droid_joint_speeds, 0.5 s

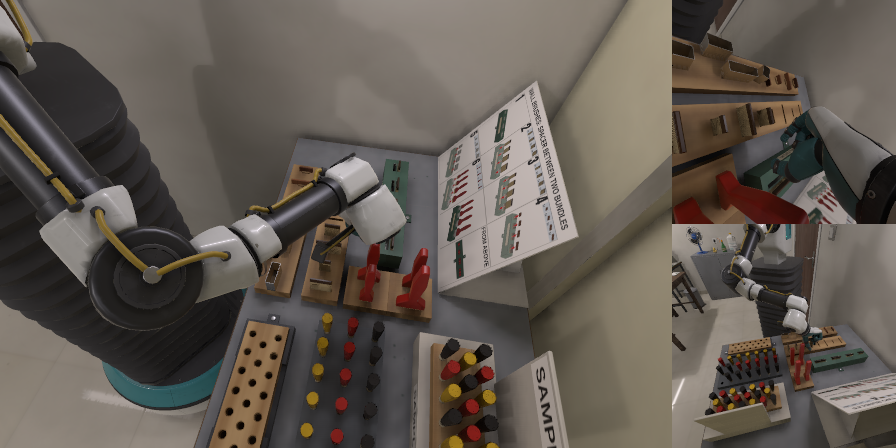R joints -10 55 92 89 -58 -93, 372 -444 73, 30 -12 -95, 25 97 -4, 18, tips 15 24 125, 15 70 126, 6 43 75, -10 40 66, -22 39 60. Torso joints 450. Base. Camera 14 -706 704, 43 39 -81, 70 -71 3

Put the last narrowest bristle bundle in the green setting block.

[-0.04, 0.08, -0.04, 0.24, -0.48, -0.67, 0.80, 0.000, 0.000, 0.000, 0.000, 0.000, 0.000, 0.000, 0.000, 0.000, 0.000, 0.000, 0.000, 0.000, 0.000, 0.000, 0.000, 0.000, 0.000, 0.000]
